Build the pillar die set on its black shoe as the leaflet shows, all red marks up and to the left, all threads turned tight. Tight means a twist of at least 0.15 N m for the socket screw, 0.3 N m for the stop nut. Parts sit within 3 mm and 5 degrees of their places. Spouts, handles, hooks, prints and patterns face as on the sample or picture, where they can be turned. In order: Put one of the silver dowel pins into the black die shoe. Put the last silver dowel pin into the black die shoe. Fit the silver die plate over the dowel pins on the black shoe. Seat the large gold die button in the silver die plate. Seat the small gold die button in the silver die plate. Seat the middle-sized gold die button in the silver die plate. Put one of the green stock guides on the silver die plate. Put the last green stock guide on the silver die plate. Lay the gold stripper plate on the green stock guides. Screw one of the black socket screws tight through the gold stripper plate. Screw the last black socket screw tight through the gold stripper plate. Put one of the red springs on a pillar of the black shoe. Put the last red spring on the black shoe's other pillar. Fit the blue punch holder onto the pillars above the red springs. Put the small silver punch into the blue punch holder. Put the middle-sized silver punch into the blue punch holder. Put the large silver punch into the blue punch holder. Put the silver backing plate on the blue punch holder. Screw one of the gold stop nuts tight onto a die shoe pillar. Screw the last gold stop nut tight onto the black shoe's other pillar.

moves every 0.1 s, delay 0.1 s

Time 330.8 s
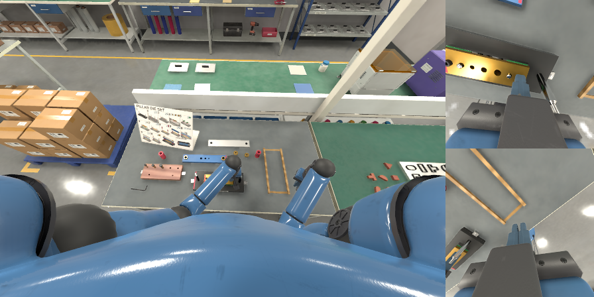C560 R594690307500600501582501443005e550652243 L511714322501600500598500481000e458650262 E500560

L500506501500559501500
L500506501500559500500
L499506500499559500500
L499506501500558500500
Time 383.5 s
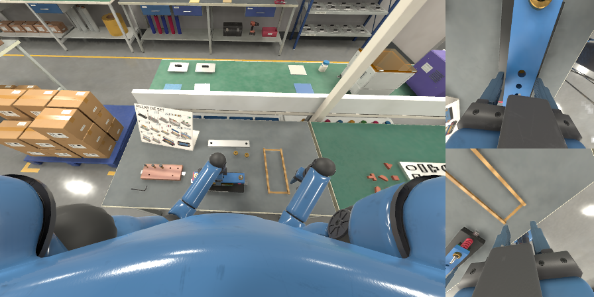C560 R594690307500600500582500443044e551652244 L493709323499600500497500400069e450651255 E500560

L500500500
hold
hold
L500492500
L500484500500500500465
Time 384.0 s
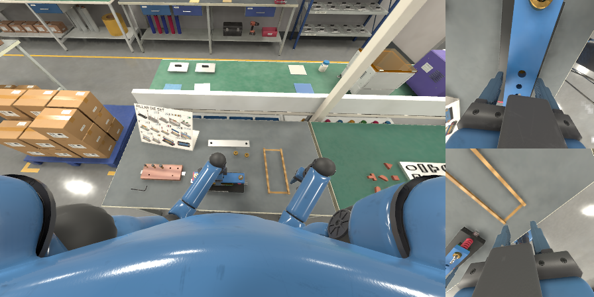C560 R594690307500600500582500443044e551652244 L493709323499600500497500400069e450651255 E500560

L498478500
L496475500
L489476502499499500500
L480480504499498500500
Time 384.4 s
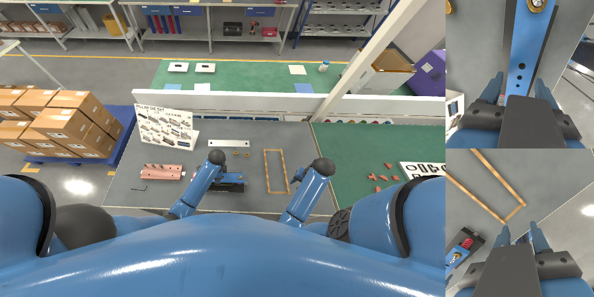C560 R594690307500600500582500443044e550652244 L491699323499600500497500400055e450651255 E500560

L468484507500498500500
L457486508500497500500
L450489510500497500500
L445492511500497501500
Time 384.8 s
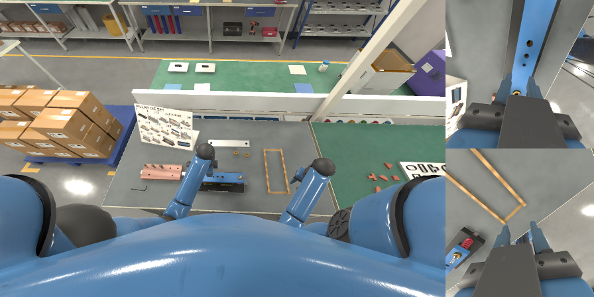C560 R594690307500600500582500443044e550652244 L478692325500600500501500400034e448652254 E500560

L442494511500497501500
L442495511500497501500
L442497512500496501500
L441499512500496500500
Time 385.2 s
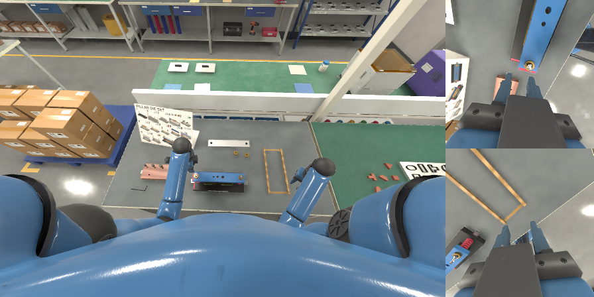C560 R594690307500600500582500443044e551652244 L450689331500600500506500400034e445652255 E500560

L440500512500497500500
L440500512500497501500
L441502512500496501500
L441503513501496501500
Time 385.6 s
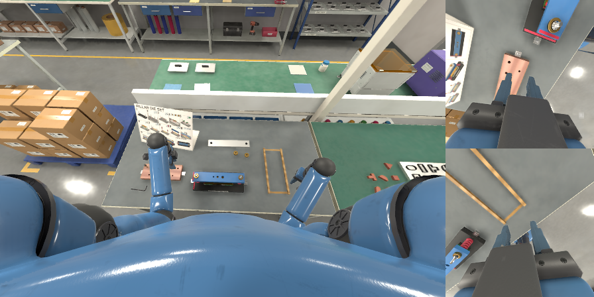C560 R594690307500600500582500443044e551652244 L427689335501600500511499401034e443651260 E500560

L441505513501497501500
L441507512500497501500
L445509511500497501500
L450511510500497501500
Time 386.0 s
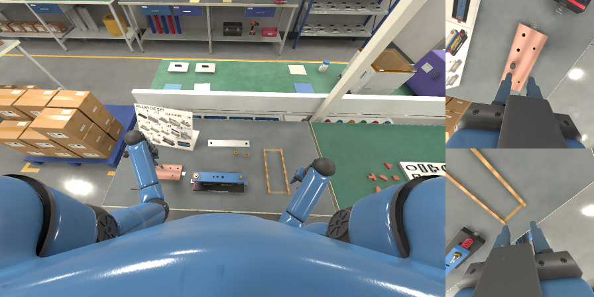C560 R594690307500600500582500443044e551652244 L398692341500600500517500401034e432648272 E500560

L457514509500497501500
L464516508
L472520507501498501500
L480522505501498500500
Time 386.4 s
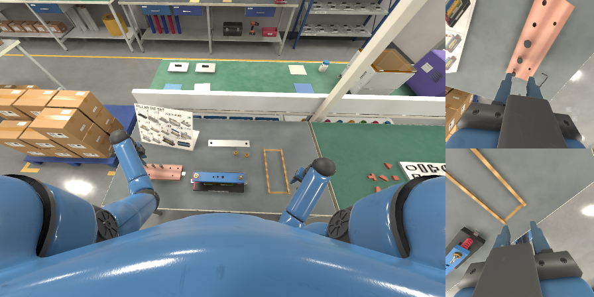C560 R595690307500600500582500443044e551652244 L381698344500600500520500402034e424644278 E500560

L488520503500498500500
L494516502
L498509500
hold
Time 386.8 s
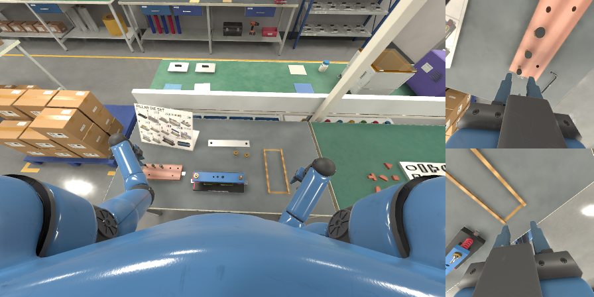C560 R595690307500600500582500443044e551652243 L376707345500600500523499403034e422642280 E500560

hold
L500500500
hold
hold
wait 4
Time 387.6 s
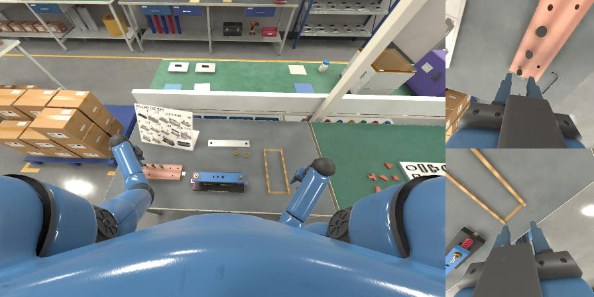C560 R594690307500600500582500443044e551652244 L376707345500600500523500403034e422642280 E500560

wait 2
L500505500
L500511500
L500516500
L500518500
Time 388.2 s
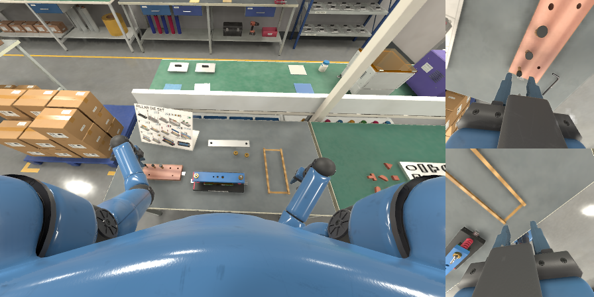C560 R594690307500600500582500443044e551652244 L376710345500600500523500403034e421642280 E500560

L500516500
L500512500
L500507500
hold
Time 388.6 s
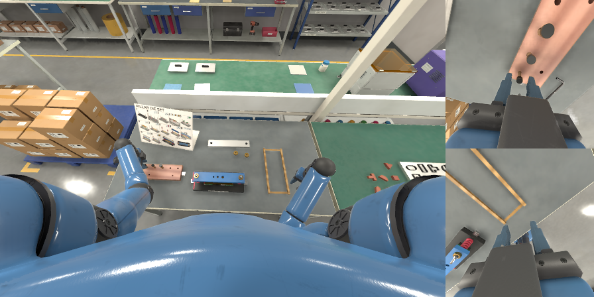C560 R594690307500600500582500443044e551652244 L376717345500600500523500403034e421641281 E500560

hold
L501499499500500500466
hold
L500500500
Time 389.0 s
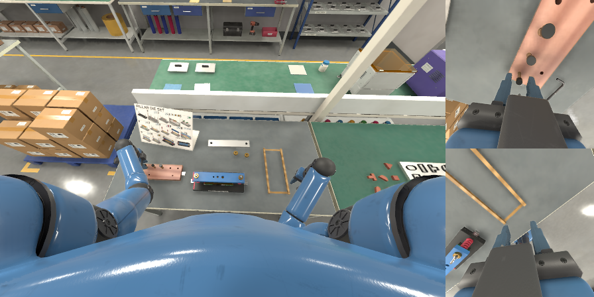C560 R594690307500600500582500443044e551652244 L376717345500600500523500403033e421642281 E500560

hold
hold
hold
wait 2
L500493500
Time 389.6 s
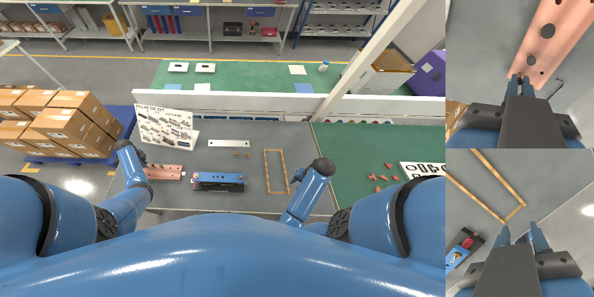C560 R594690307500600500582500443044e551652244 L376717345500600500523500403012e421642281 E500560

L500485500
L501476500501500501500
L503470500502501501500
L509469500503501501500
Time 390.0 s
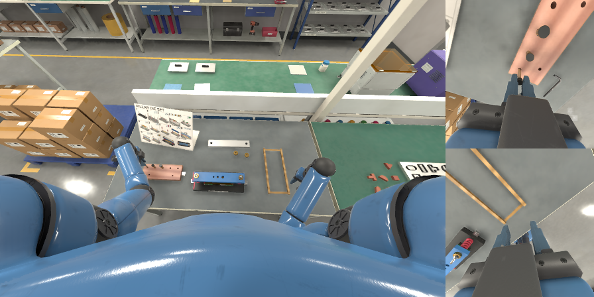C560 R595690307500600500582500443044e551652243 L376709345499600501522501403012e422642280 E500560

L517472500503502502500
L527476501504502503500
L536480501504502502500
L546484500504503501500
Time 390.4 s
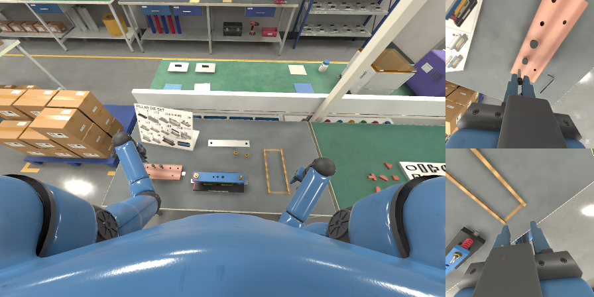C560 R594690307500600500582500443044e551652244 L388696346495600508519508402012e430647272 E500560

L553488499504504501500
L556491499504504500500
L557493498503504499500
L558494495501504498500
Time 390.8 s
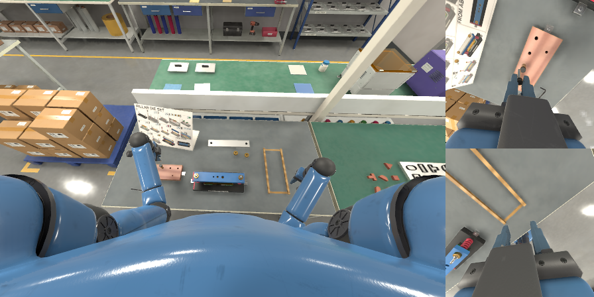C560 R594690307500600500582500443044e550652244 L409692345495599513514514402012e438650265 E500560

L557495492500504498500
L557495490500504498500
L557495487500503497500
L556494484500503497500
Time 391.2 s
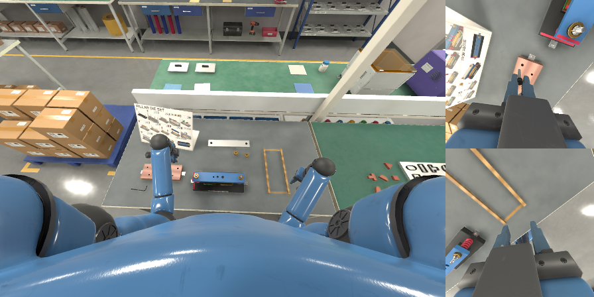C560 R594690307500600500582500443044e551652243 L437689341498599514508514401012e445651255 E500560

L555494481499504497500
L554494478498504498500
L553495476497504498500
L552497474495504499500
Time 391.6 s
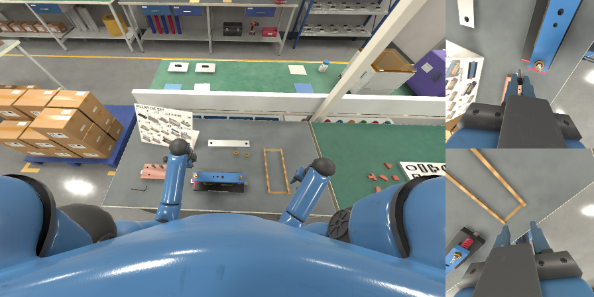C560 R594690307500600500582500443044e551652244 L458687333501599513503513401012e446652251 E500560

L551498474493503499500
L547501476493503500500
L540504479494503501500
L527507486495502501500
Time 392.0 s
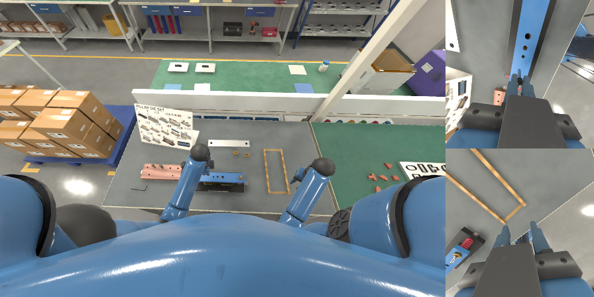C560 R594690307500600500582500443044e551652244 L480686322501600504498504400012e447652250 E500560

L514509493497501501500
L505506497
hold
hold
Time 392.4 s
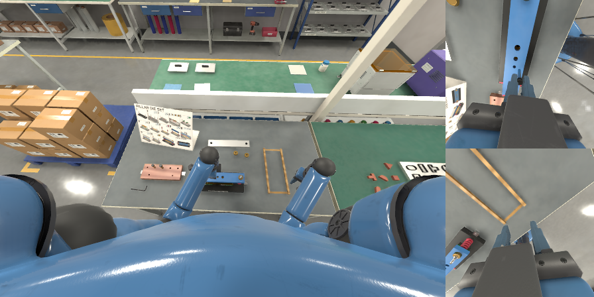C560 R594690307500600500582500443044e551652244 L485689319500600500497500400012e448652251 E500560

hold
hold
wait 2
L500502504
L501504508
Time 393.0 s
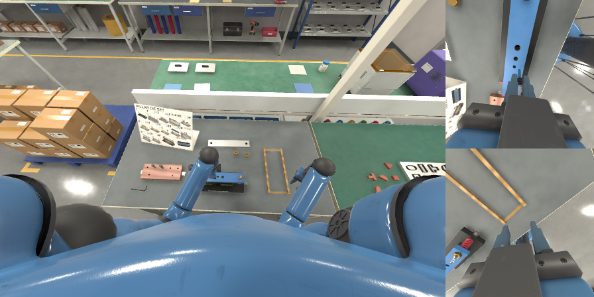C560 R594690307500600500582500443044e550652244 L485689319500600500497500400012e448652251 E500560

L501505509
L501504508
L501504505
L501504501
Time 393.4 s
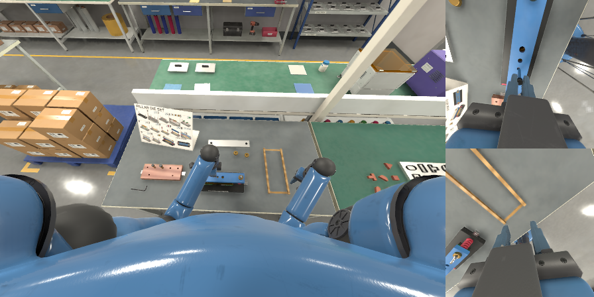C560 R594690307500600500582500443044e551652243 L486691323500600500497500400012e449652254 E500560

L500504499
L500503499
L500503500
L500503500
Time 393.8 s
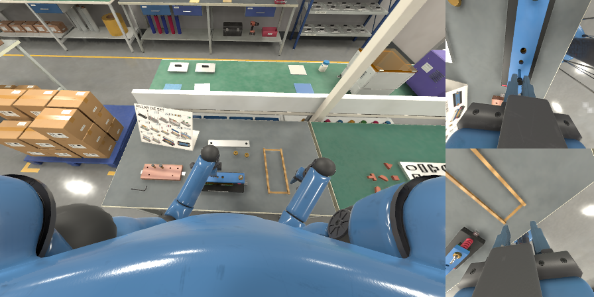C560 R594690307500600500582500443044e551652244 L486693323500600500497500400012e449652254 E500560

hold
hold
L500500500
hold
L500501500
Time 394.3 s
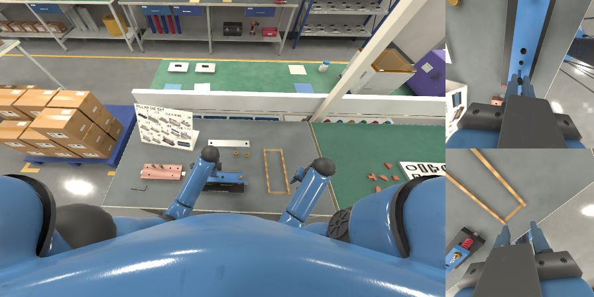C560 R594690307500600500582500443044e551652244 L486694323500600500497500400012e449652254 E500560

L500505500
L500511500
L500516500
L500518500
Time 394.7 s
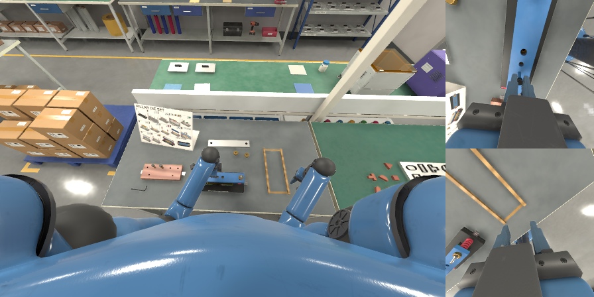C560 R594690307500600500582500443044e551652244 L486698323500600500497500400012e449652253 E500560

L499517499
L499514499
L500509500
L500505500
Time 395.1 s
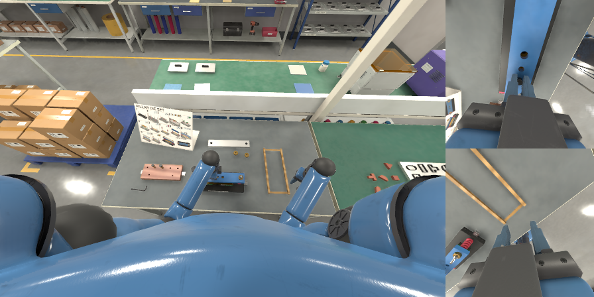C560 R594690307500600500582500443044e551652244 L486704323500600500497500400012e448652252 E500560

hold
hold
hold
L500501500499500500512
hold
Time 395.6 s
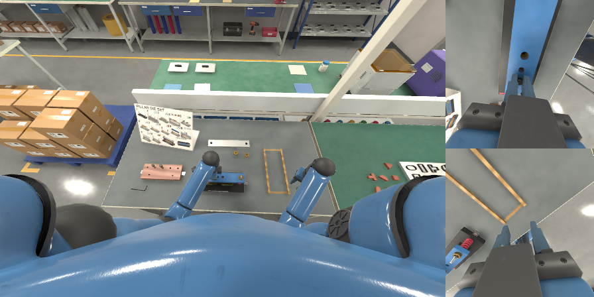C560 R594690307500600500582500443044e551652244 L486705323500600500497500400012e448652252 E500560

L500500500
hold
hold
hold
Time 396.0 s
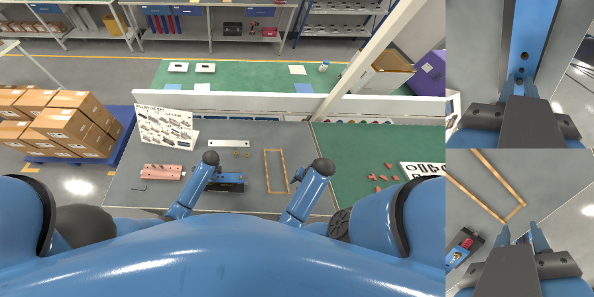C560 R594690307500600500582500443044e551652244 L486705323500600500497500400024e448652253 E500560

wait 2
L500493500
L500486500500500500510
L497480500
L493477501500499500500
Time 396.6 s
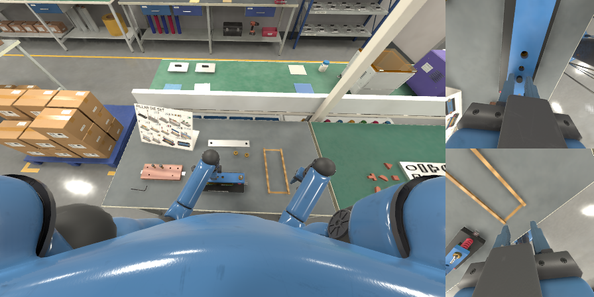C560 R594690307500600500582500443044e551652244 L486701323500600500497500400027e448652253 E500560

L485479503500498500500
L476484506500498500500
L467489508500498500500
L459492509500497500500
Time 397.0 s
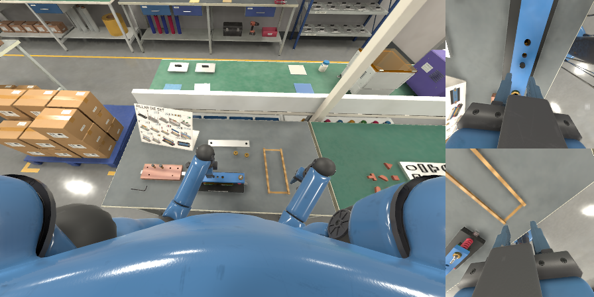C560 R594690307500600500582500443044e550652244 L477692325500600500500500400034e447652252 E500560

L452495511500496500500
L447497513500496501500
L445500513500496501500
L444502513500496501500
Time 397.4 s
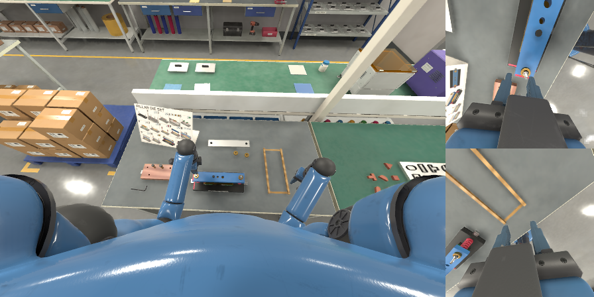C560 R594690307500600500582500443044e551652244 L459691329501600500504500400034e446652253 E500560

L444503513500496501500
L444504514500496501500
L444506514500496501500
L444507514501496501500
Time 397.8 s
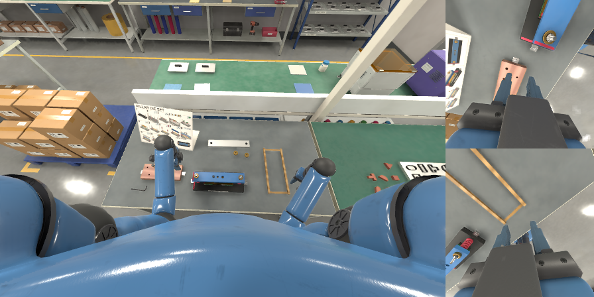C560 R594690307500600500582500443044e550652244 L434692335500600499511499401034e444651258 E500560

L444508513501496501500
L445509513500496501500
L447512513500496501500
L450514513500496501500
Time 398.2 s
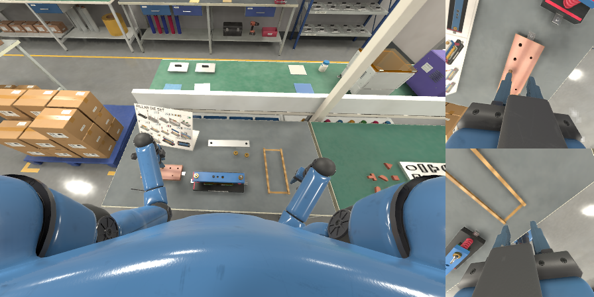C560 R594690307500600500582500443044e551652244 L406696341500600500518500402034e436649269 E500560

L458517510500497500500
L468518508501498500500
L481517505501498501500
L491514503
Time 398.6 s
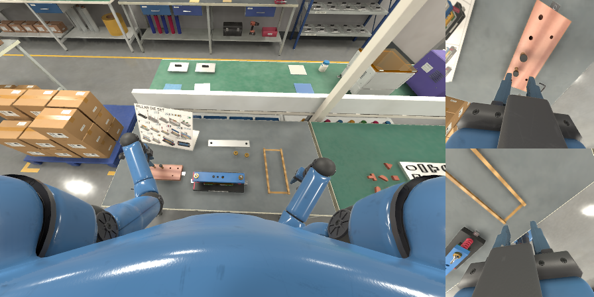C560 R595690307500600500582500443044e551652243 L391703344501600500521499402034e430646274 E500560

L497508501
hold
hold
hold
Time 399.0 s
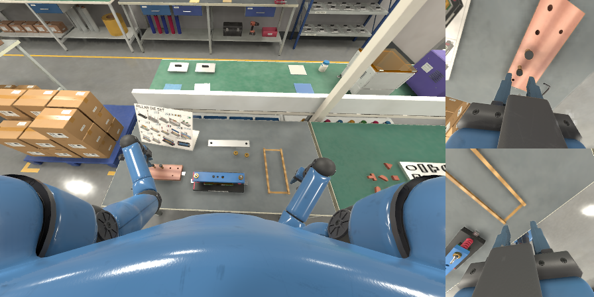C560 R594690307500600500582500443044e550652244 L388707345500600500522500403034e428646276 E500560

hold
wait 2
L500505500
L500511500
L499516500
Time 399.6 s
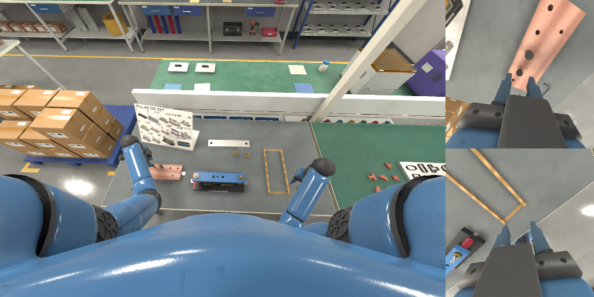C560 R594690307500600500582500443044e551652244 L388708345500600500522500403034e428646276 E500560

L499518500
L500517500
L500513500
L500506500
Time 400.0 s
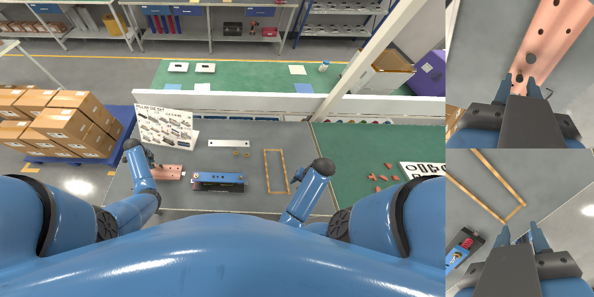C560 R594690307500600500582500443044e551652244 L388715345500600500522500403034e428645276 E500560

hold
hold
L500500499500500500466
hold
hold
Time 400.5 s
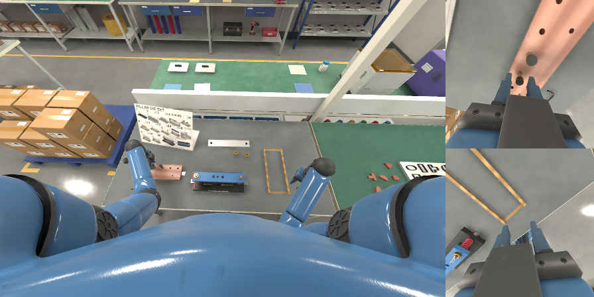C560 R594690307500600500582500443044e551652244 L388717345500600500522500403034e428645277 E500560

hold
hold
hold
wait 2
L500493500
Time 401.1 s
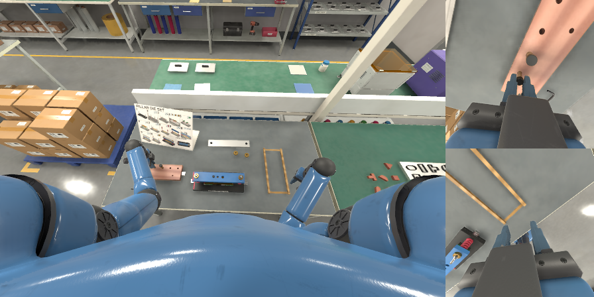C560 R594690307500600500582500443044e551652244 L388717345500600500522500403015e428645276 E500560

L500484500
L501475500
L503469500501500501500
L509467501503501502500
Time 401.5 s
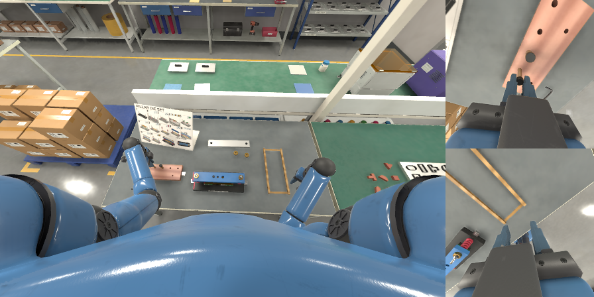C560 R595690307500600500582500443044e551652243 L388711345500600500522500403015e429646275 E500560

L516468501504502502500
L524473500505503502500
L532478500505503502500
L541483501504503501500
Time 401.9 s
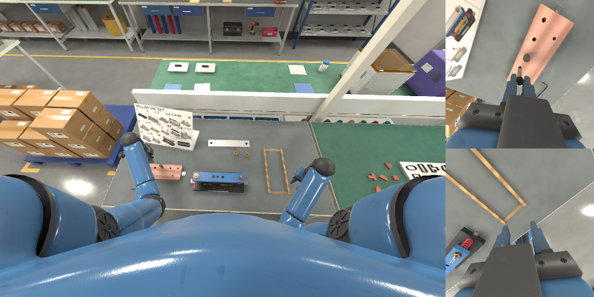C560 R594690307500600500582500443044e551652244 L397696345496600508519508402015e435649269 E500560

L548487500504503500500
L553490499503503499500
L556492498502504499500
L557494495501504498500
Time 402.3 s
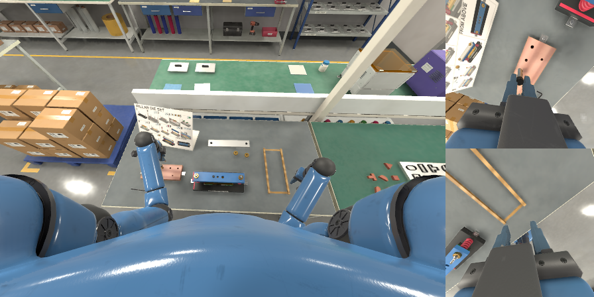C560 R594690307500600500582500443044e551652244 L415691345496599513515513402015e440650263 E500560

L557494492500504497500
L556493489500504497500
L556494486500504498500
L555494483500504498500
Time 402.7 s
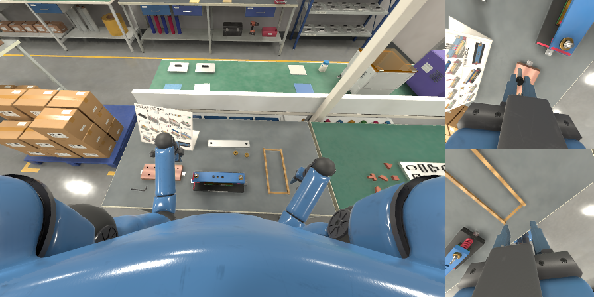C560 R594690307500600500582500443044e551652244 L441688342499599514509514401015e445651257 E500560

L554494480499503497500
L553494477498503498500
L552495474496504499500
L551497473494504499500
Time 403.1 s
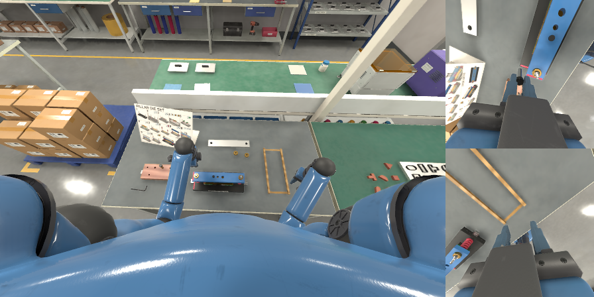C560 R594690307500600500582500443044e551652244 L465685333502599513504513401015e446652252 E500560

L548500473493504500500
L541504477494503501500
L532508482495502501500
L520512489496502501500
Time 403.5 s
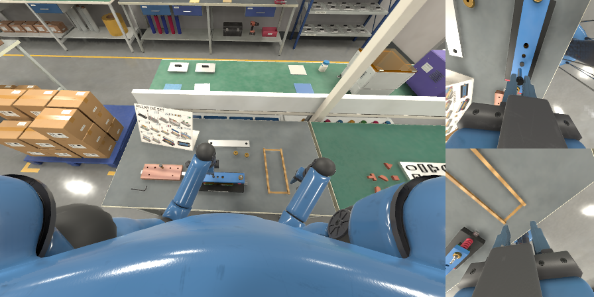C560 R594690307500600500582500443044e550652244 L485685322501600505499505400015e448652253 E500560

L510512495497501501500
L504507498
hold
hold
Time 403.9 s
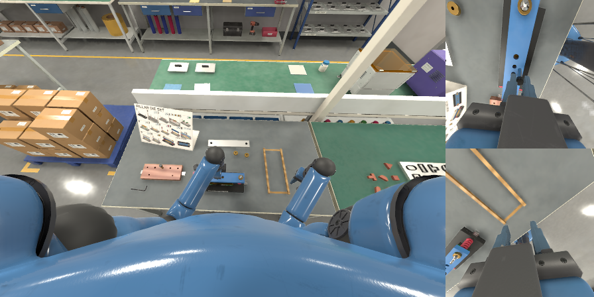C560 R594690307500600500582500443044e550652244 L491689319500600500497500400015e450652254 E500560

hold
hold
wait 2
L500502504
L500504507
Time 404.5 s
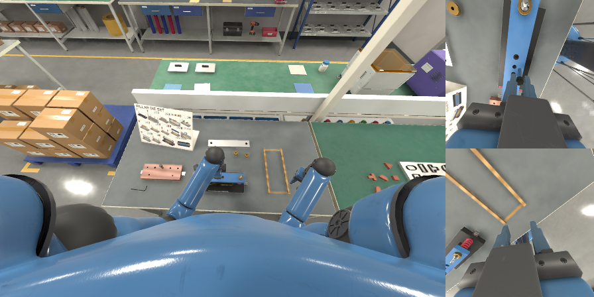C560 R594690307500600500582500443044e551652244 L491690319500600500497500400015e450651254 E500560

L500504509
L501504508
L501504505
L500503501
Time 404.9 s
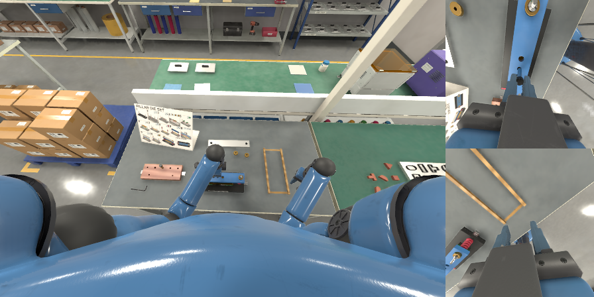C560 R594690307500600500582500443044e551652243 L492691322500600500497500400015e451651256 E500560

L500503500
L500504500
L500504500
L500503499
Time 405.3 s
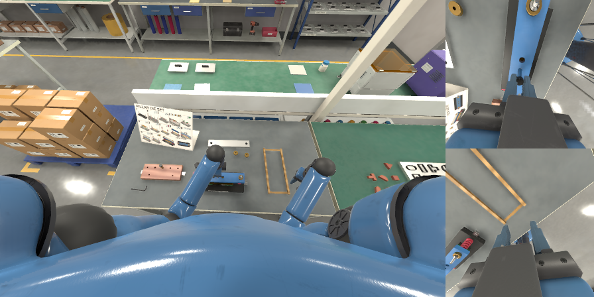C560 R594690307500600500582500443044e551652244 L492693323500600500497500400015e451651256 E500560

hold
L500500500
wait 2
L500505500
L500511500
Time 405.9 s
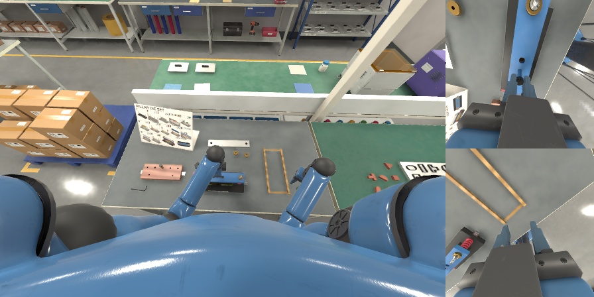C560 R594690307500600500582500443044e551652244 L492694323500600500497500400015e451651256 E500560

L500517499
L500519499
L500517500
L500513500
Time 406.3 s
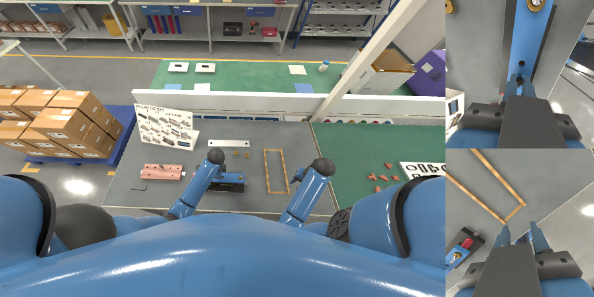C560 R594690307500600500582500443044e551652244 L492701323500600500497500400015e450651255 E500560

L500509500
L500505499
hold
hold
